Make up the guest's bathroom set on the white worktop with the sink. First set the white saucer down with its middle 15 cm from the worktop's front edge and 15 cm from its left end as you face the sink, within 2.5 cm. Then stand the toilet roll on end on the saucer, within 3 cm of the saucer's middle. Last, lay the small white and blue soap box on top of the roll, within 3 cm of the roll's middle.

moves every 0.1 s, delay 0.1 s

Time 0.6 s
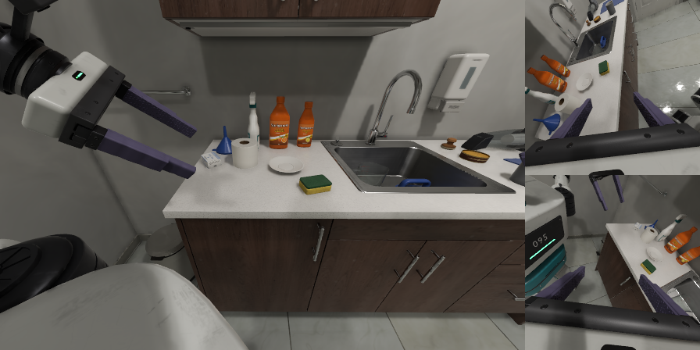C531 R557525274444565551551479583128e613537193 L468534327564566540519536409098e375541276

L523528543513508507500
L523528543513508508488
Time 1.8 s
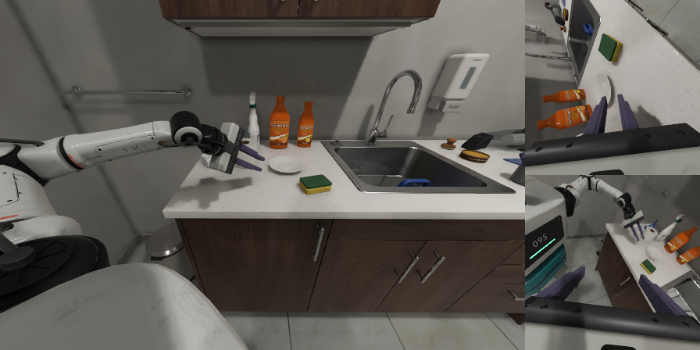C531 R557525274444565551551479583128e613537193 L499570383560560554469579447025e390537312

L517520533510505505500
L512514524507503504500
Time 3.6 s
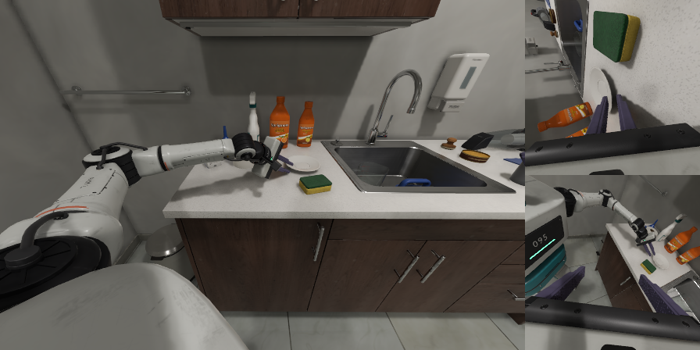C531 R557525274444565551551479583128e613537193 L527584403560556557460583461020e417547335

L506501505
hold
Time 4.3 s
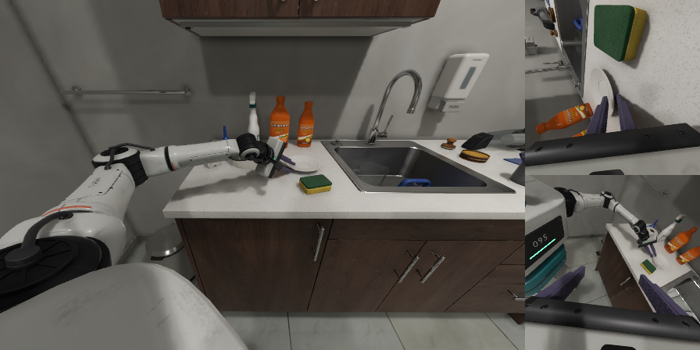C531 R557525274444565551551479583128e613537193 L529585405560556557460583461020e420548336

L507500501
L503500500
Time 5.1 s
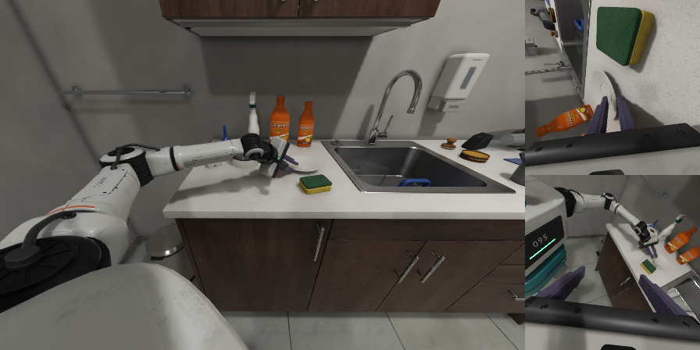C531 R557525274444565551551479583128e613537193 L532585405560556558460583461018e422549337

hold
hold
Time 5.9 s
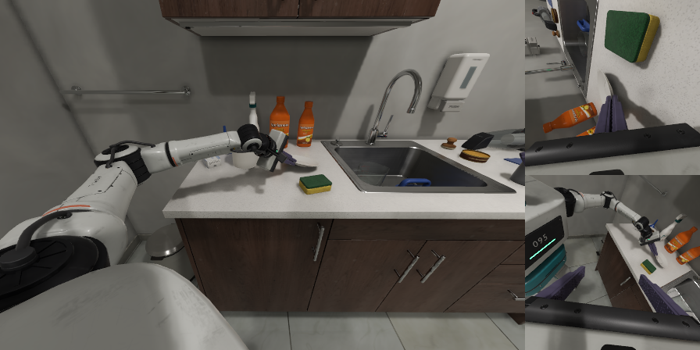C531 R557525274444565551551479583128e613537193 L530577404559557557459583461002e421547337

L492482497
L495491498
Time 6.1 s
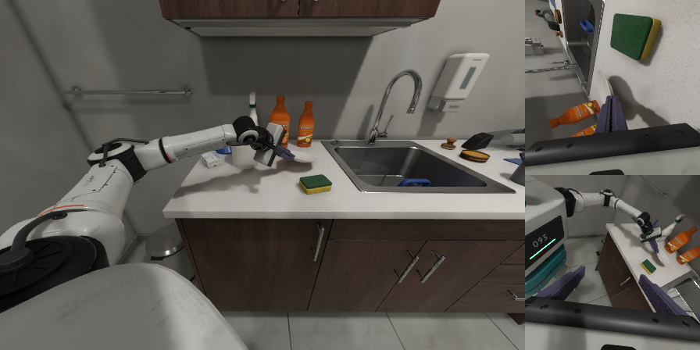C531 R557525274444565551551479583128e613537193 L528573403560556557459583461002e419546336

hold
hold
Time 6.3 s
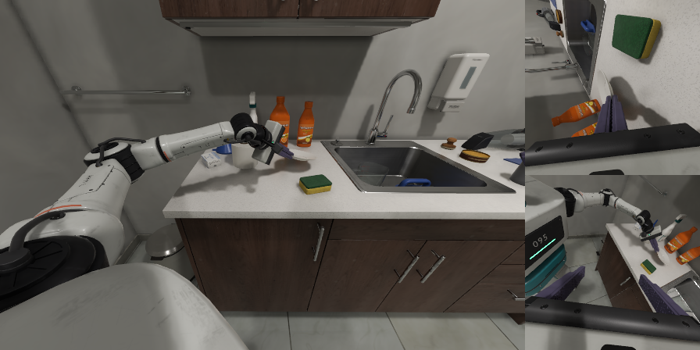C531 R557525274444565551551479583128e613537193 L527571403559556557459583461002e418545335

hold
L491495493
L481490486501500499500
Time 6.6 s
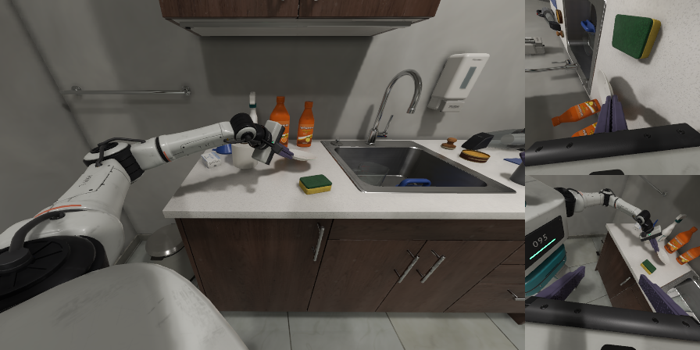C531 R557525274444565551551479583128e613537193 L527571403559556557459583461002e418545335

L471485479
L464484474501501499500
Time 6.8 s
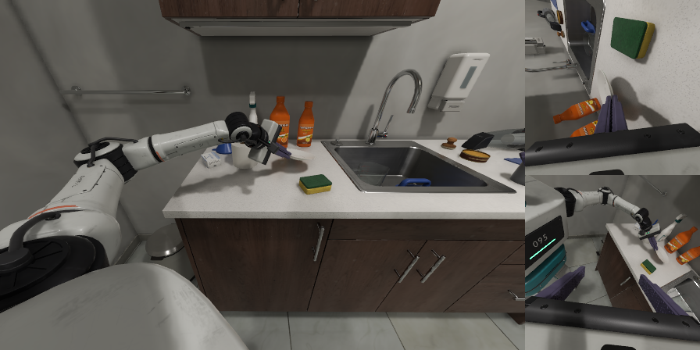C531 R557525274444565551551479583128e613537193 L522569400560556558460583461002e414544333

L459484472
L455485472
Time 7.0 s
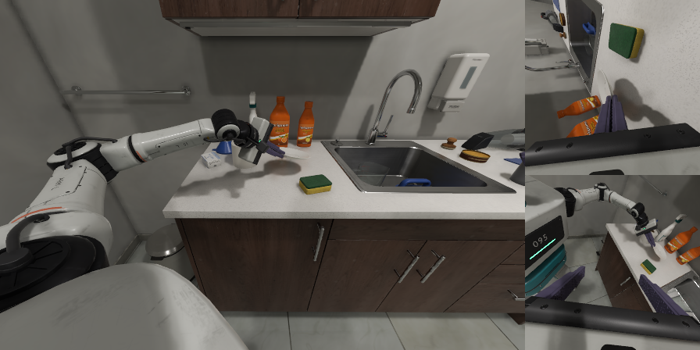C531 R557525274444565551551479583128e613537193 L515566395560555558460584462002e405542328

L454488474501500499500
L452492475e462494451
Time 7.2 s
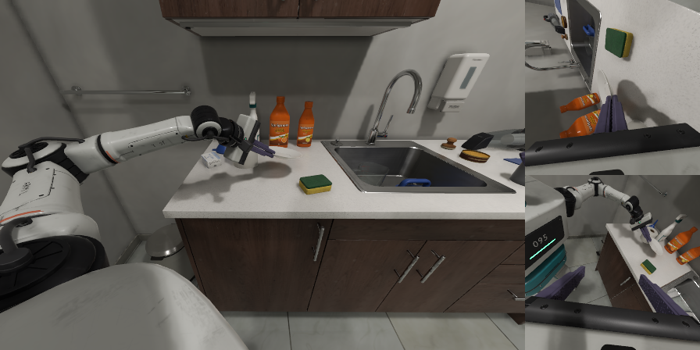C531 R557525274444565551551479583128e613537193 L505563389561555558460584462002e397540320

L450497477
L449501481501501499500
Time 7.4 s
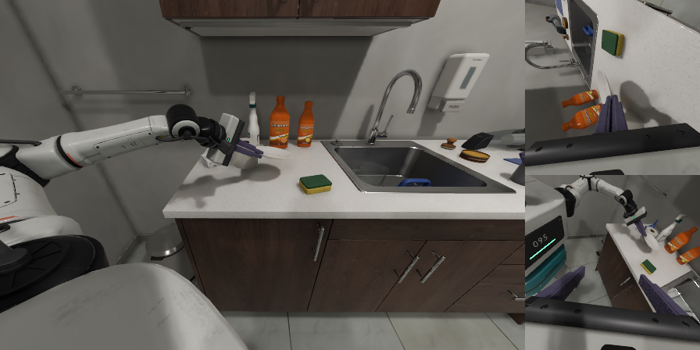C531 R557525274444565551551479583128e613537193 L495561383561554558461584463002e388538309

L448508486
L448515490500500499500
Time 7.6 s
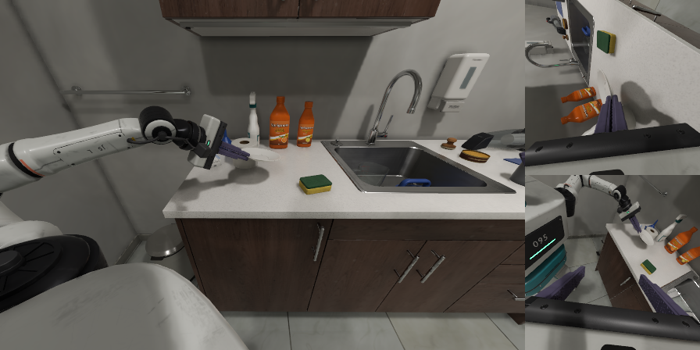C531 R557525274444565551551479583128e613537193 L484561379562553558461585464002e381537297

L449519493500500499500e488513453
L451521496501500499500e491520459
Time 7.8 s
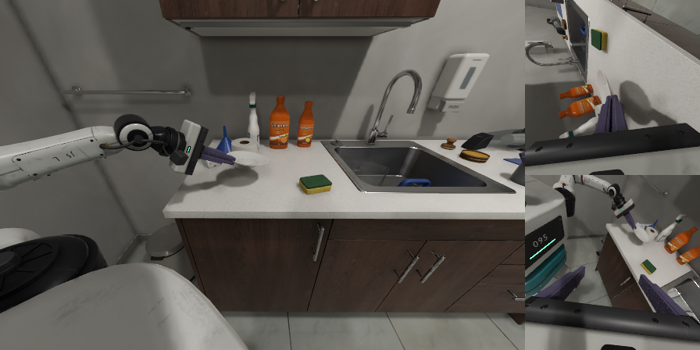C531 R557525274444565551551479583128e613537193 L472564376562553558461585464002e377537285

L457525497e496521467
L465527497e498519474
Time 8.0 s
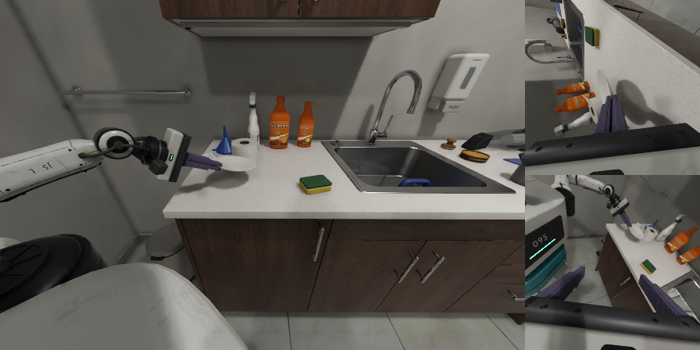C531 R557525274444565551551479583128e613537193 L462569376563552558462586465002e375542276

L480527498e500514486
L492526499
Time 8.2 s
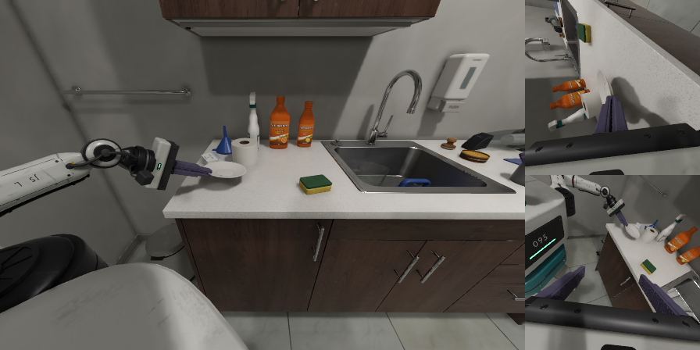C531 R557525274444565551551479583128e613537193 L454575375563551558462586465002e375546270

L499520500
L500513500
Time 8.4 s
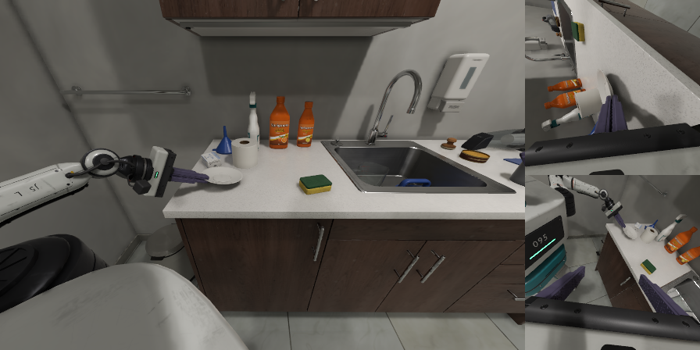C531 R557525274444565551551479583128e613537193 L452581375563552558462586465002e375548269

L500507499
hold
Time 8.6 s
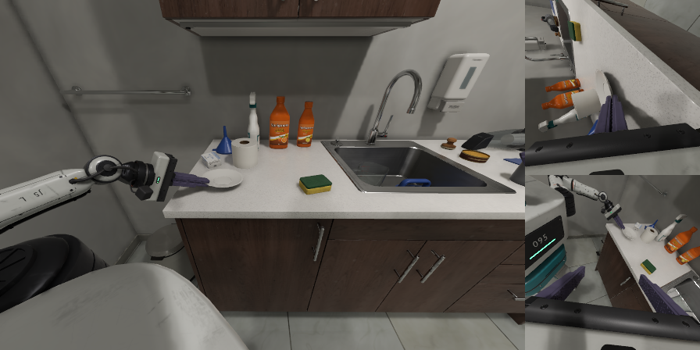C531 R557525274444565551551479583128e613537193 L452583375563551559463586466002e375549268

hold
hold
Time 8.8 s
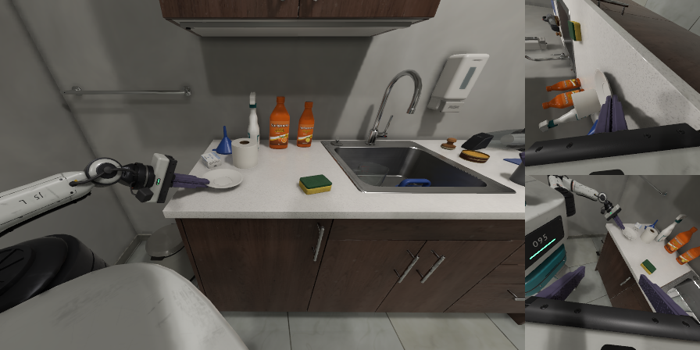C531 R557525274444565551551479583128e613537193 L452584375563550559463586466002e375550268

L500503500499500501518
hold
hold
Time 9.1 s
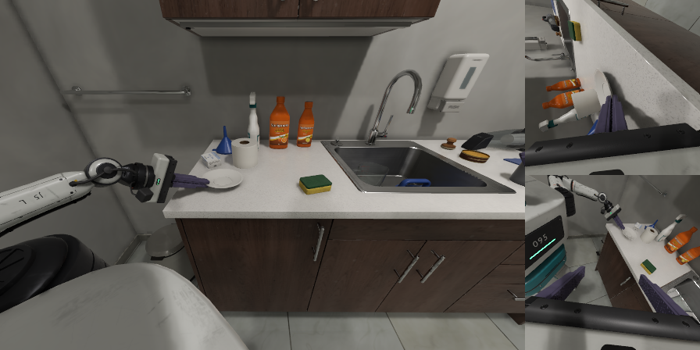C531 R557525274444565551551479583128e613537193 L452584375563550559463587466002e375550268

hold
hold
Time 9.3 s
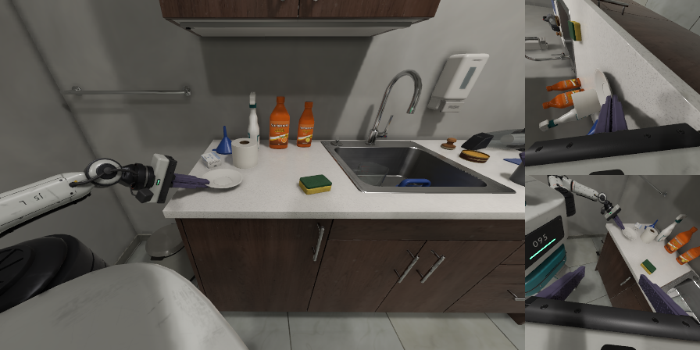C531 R557525274444565551551479583128e613537193 L452584375563550559463587466010e375550268

hold
hold
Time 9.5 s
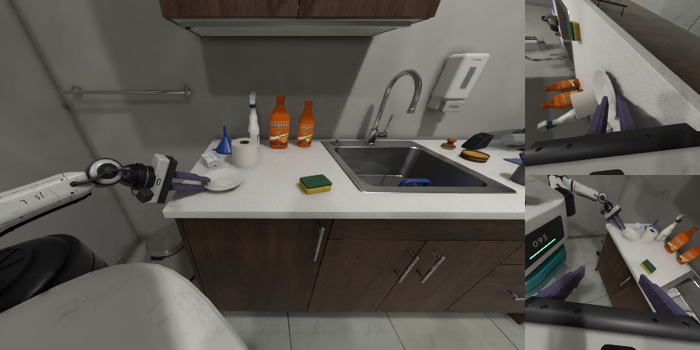C531 R557525274444565551551479583128e613537193 L452585375563551559463586465020e375549268

hold
L492497492
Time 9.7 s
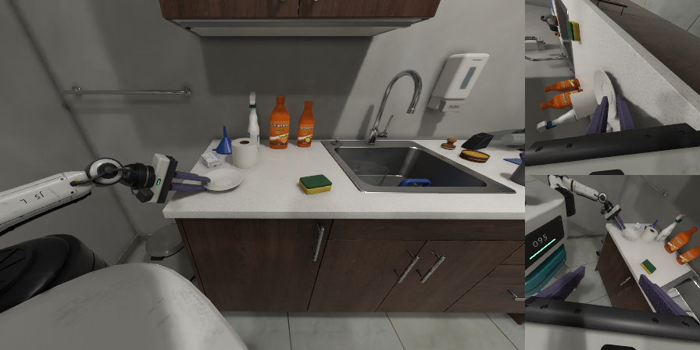C531 R557525274444565551551479583128e613537193 L452585375563551559462586465020e375549268

L485492486499500500505
L487478489498498499500
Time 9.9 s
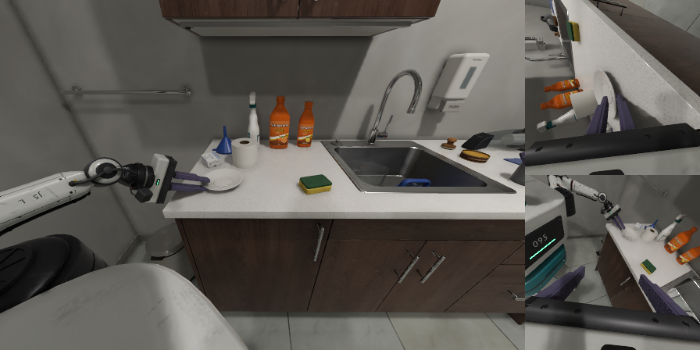C531 R557525274444565551551479583128e613537193 L450584373563552559462586465020e375549266

L494467497497496497519
L502470506493493494500
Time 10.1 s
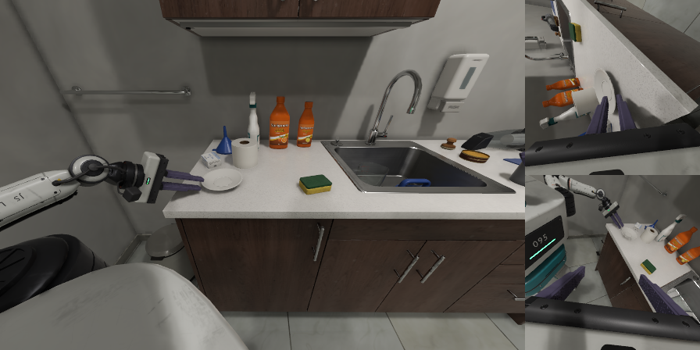C531 R557525274444565551551479583128e613537193 L447580371562552559463586463023e375549262

L508479514490491491514
L510486519490489490500
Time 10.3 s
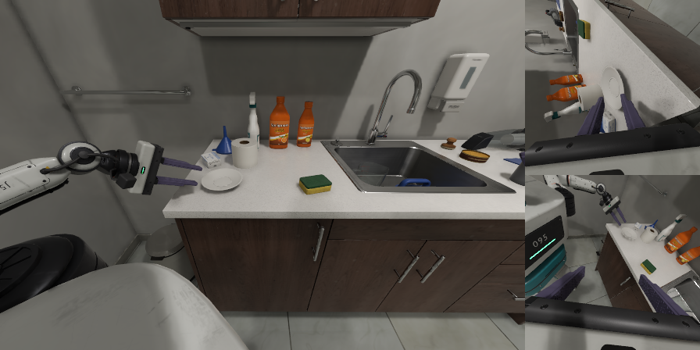C531 R557525274444565551551479583128e613537193 L447573372561552559469585458039e375545264

L510488519490489489514e501485521
L510489518490489489500e502487521
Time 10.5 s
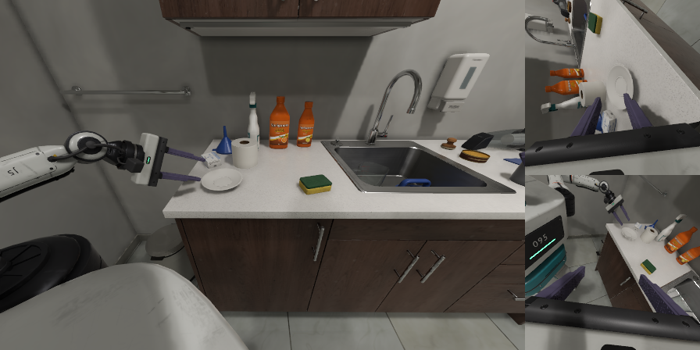C531 R557525274444565551551479583128e613537193 L449570376560553560479583448053e375540268

L510490518489488490511e503483521
L510492518489488490500
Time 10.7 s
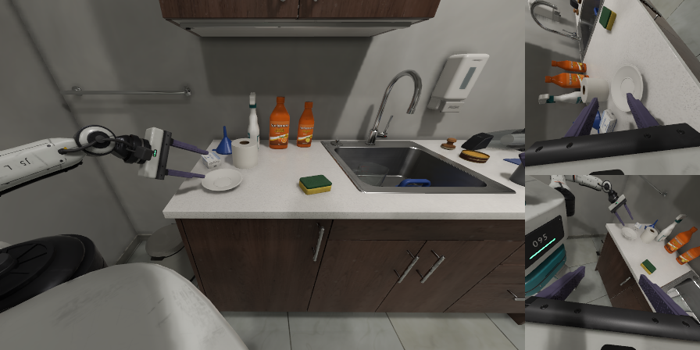C531 R557525274444565551551479583128e613537193 L452567380560553561490580441067e375537273

L510493518490488490510
L510494517490489490500
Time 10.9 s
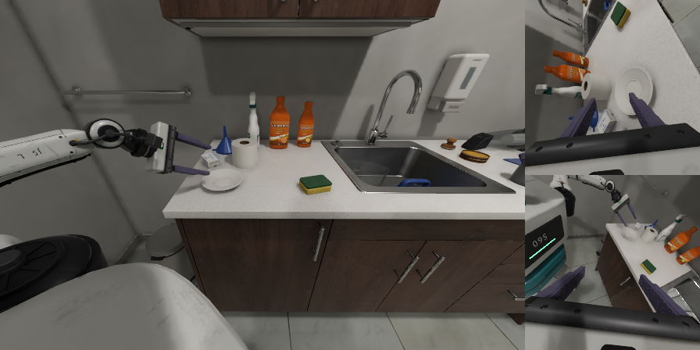C531 R557525274444565551551479583128e613537193 L454566384558554561501574433078e376533278

L511495518489489490509
L511497518489488490500
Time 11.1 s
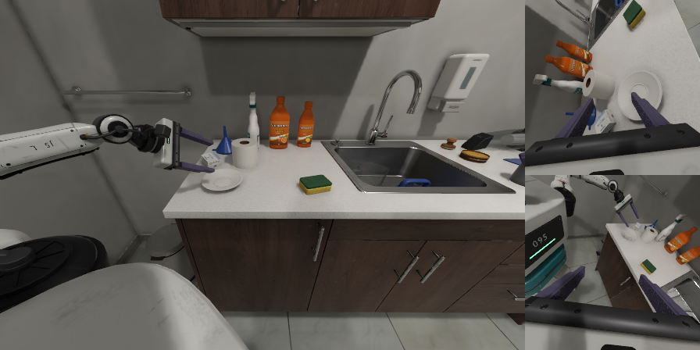C531 R557525274444565551551479583128e613537193 L456564387557554562513568428088e377530282

L510498518490488490508
L510498518490488490500
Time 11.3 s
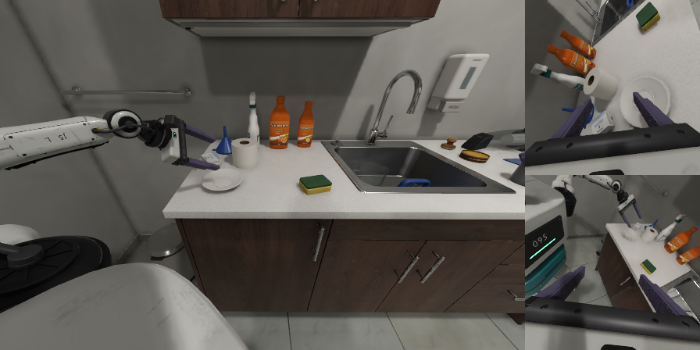C531 R557525274444565551551479583128e613537193 L459564391555556562524560424097e379527287

L510499517489489490506
L510500517489489490500
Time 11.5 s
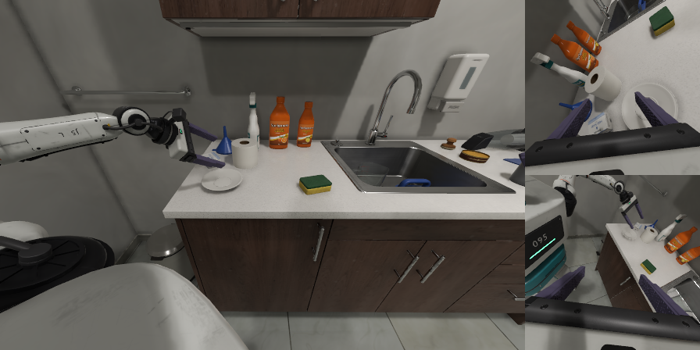C531 R557525274444565551551479583128e613537193 L461563395554557562535552422105e381526292

L510500518490488490506
L510501518490488490500
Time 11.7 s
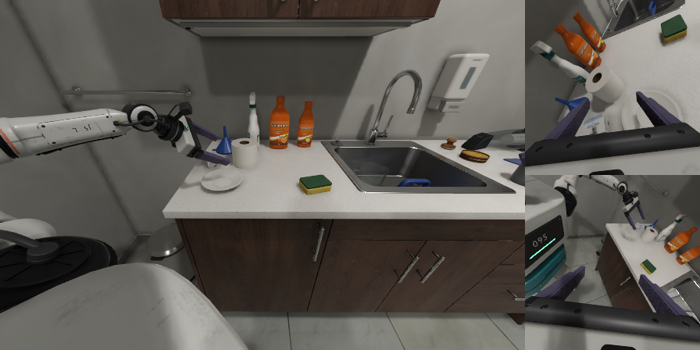C531 R557525274444565551551479583128e613537193 L463563399553558562545542421111e383525297

L510502518490489490505
L510502517489489490500
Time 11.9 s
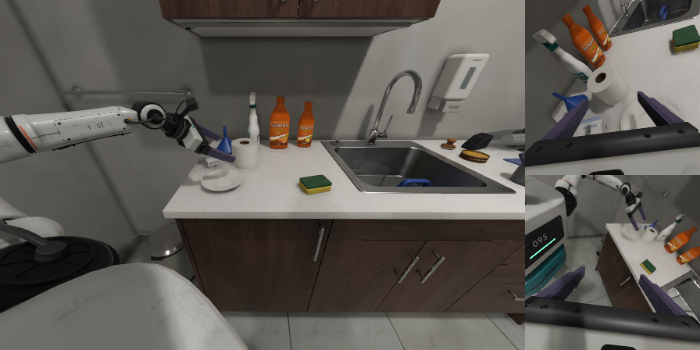C531 R557525274444565551551479583128e613537193 L465563403552559562555532423117e385525301

L510503517489489490504
L510503516491489491500
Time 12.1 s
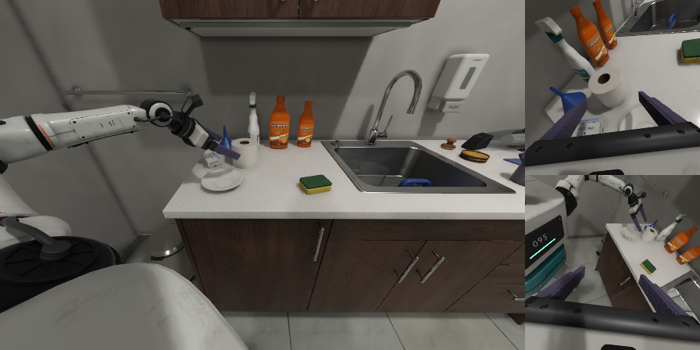C531 R557525274444565551551479583128e613537193 L468564407552560561563521426122e388527306

L509503515492490492500
L507502511493493494500
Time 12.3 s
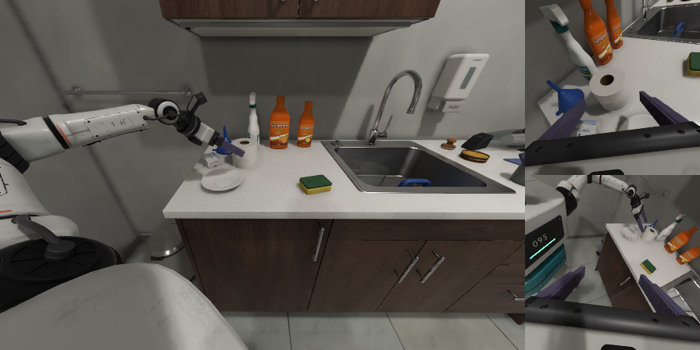C531 R557525274444565551551479583128e613537193 L470565410551561560571510430126e390529310

L505501507496495496500
L502500504498497498500
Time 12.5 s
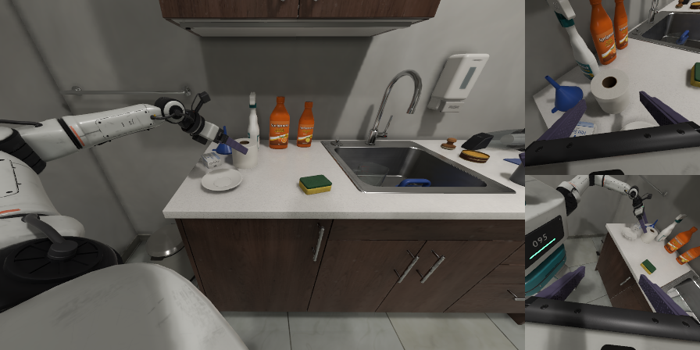C531 R557525274444565551551479583128e613537193 L472565413550562560575503434126e392531313

hold
hold
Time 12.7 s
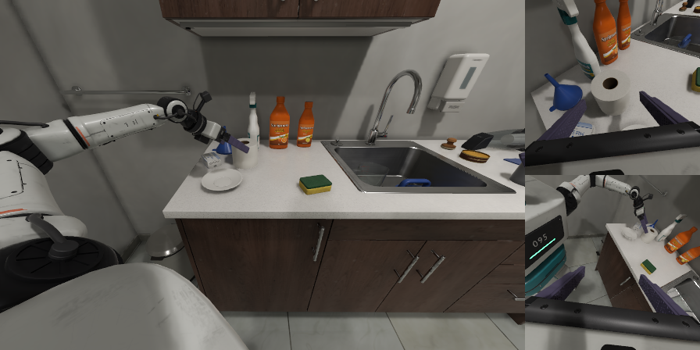C531 R557525274444565551551479583128e613537193 L472565414550563560577500436126e393531314

hold
L505507506
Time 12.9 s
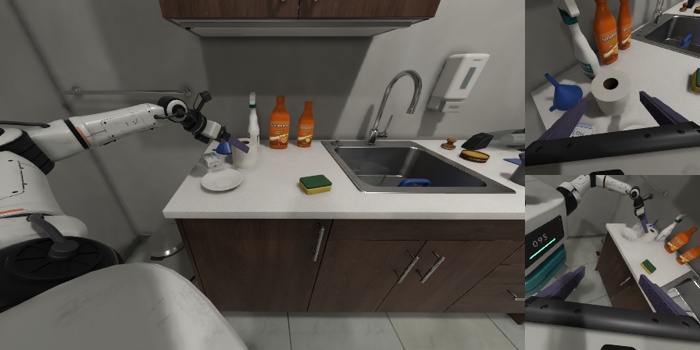C531 R557525274444565551551479583128e613537193 L472565414550563560577500436126e393531315

L511514514
L515519519
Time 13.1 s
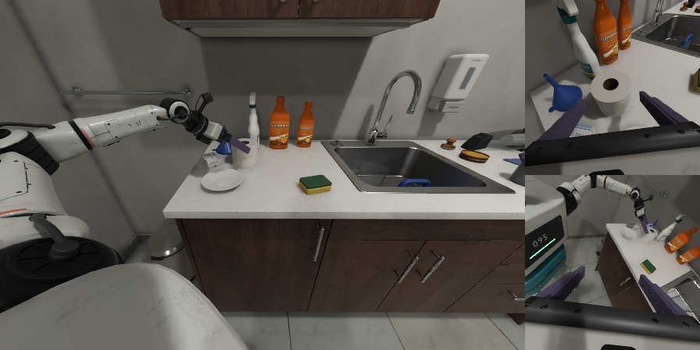C531 R557525274444565551551479583128e613537193 L474567416550563560577500436126e394532316

L515520520
L515518519
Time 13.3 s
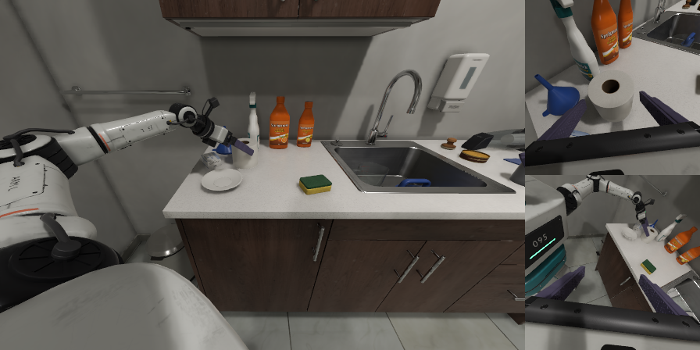C531 R557525274444565551551479583128e613537193 L477572420550563559576500436126e397536320

L514517517
L512515514
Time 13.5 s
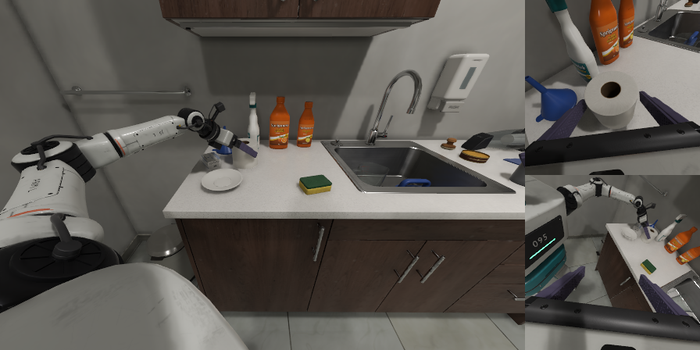C531 R557525274444565551551479583128e613537193 L481575424550563559576500435126e401540324

L509512511
L505506507
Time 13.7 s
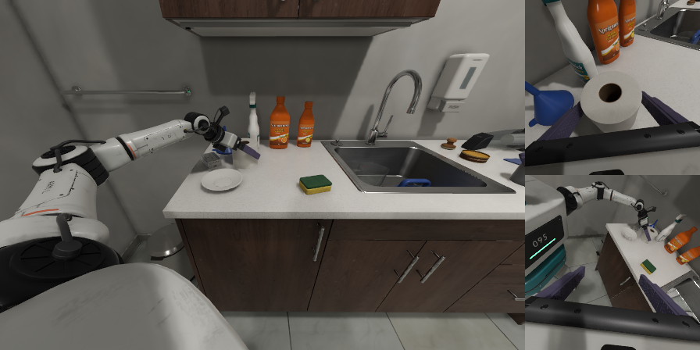C531 R557525274444565551551479583128e613537193 L483579427550563559576500435126e404544326

hold
L500500500
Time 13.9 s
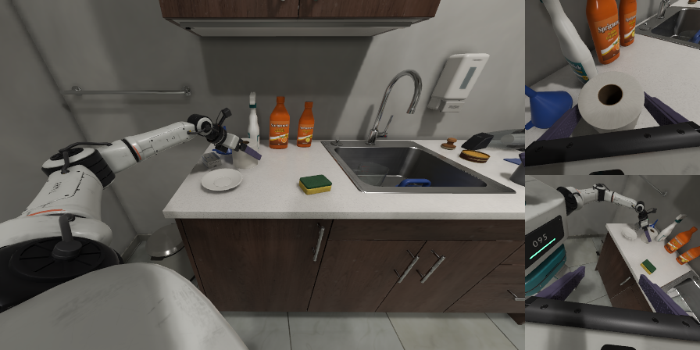C531 R557525274444565551551479583128e613537193 L484580428550563560576500436126e406545328

hold
L500500500500500500475
hold
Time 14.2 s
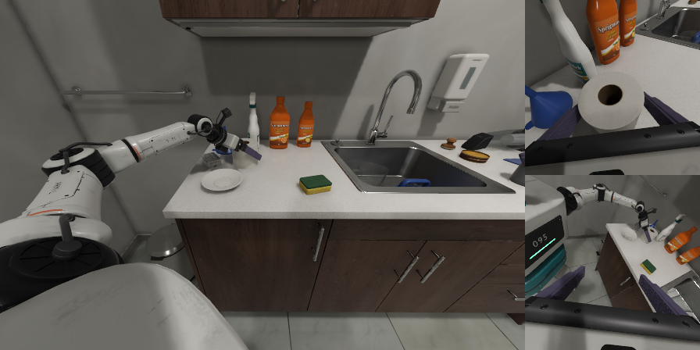C531 R557525274444565551551479583128e613537193 L484580428550563560577500436126e406545328

hold
hold
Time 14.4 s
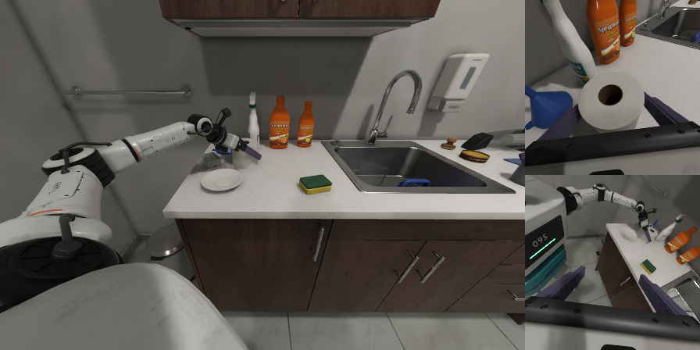C531 R557525274444565551551479583128e613537193 L484580428550563560577500436116e406545328

hold
hold
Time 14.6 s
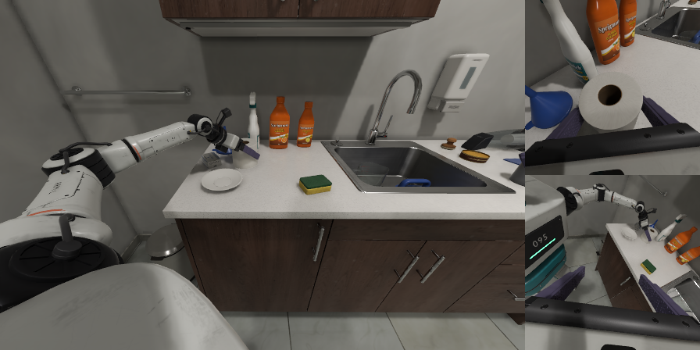C531 R557525274444565551551479583128e613537193 L484580428550563560577500436105e406545328

L500499500
L499492499
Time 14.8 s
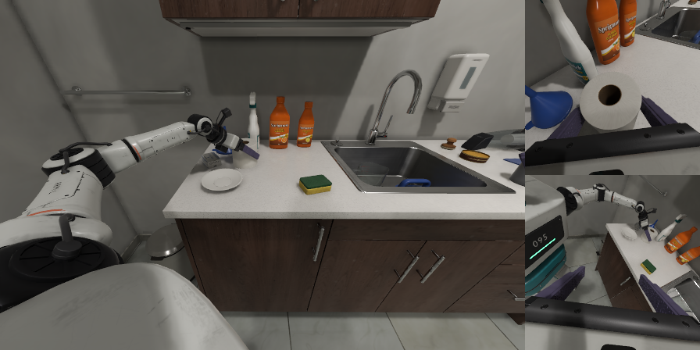C531 R557525274444565551551479583128e613537193 L484580428550563560577500436103e406545328

L499483498
L497476493
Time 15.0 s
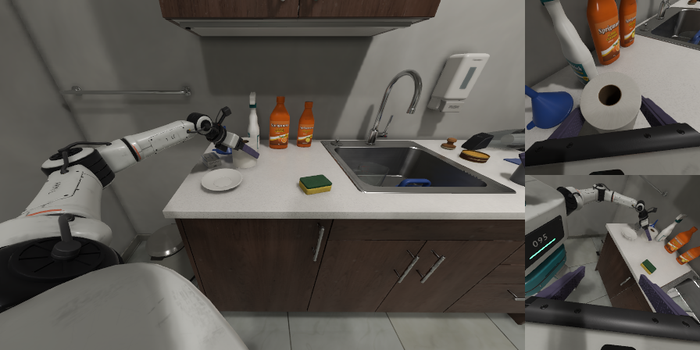C531 R557525274444565551551479583128e613537193 L484578428550563560577500436102e406545328

L495475489
L495479489
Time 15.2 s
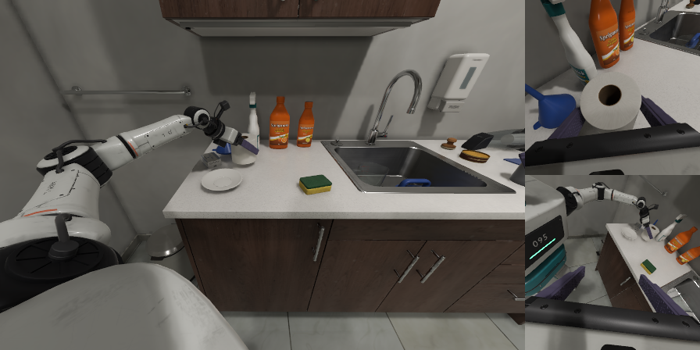C531 R557525274444565551551479583128e613537193 L483572426550563560577500436102e405544327

L497486492
L498494495
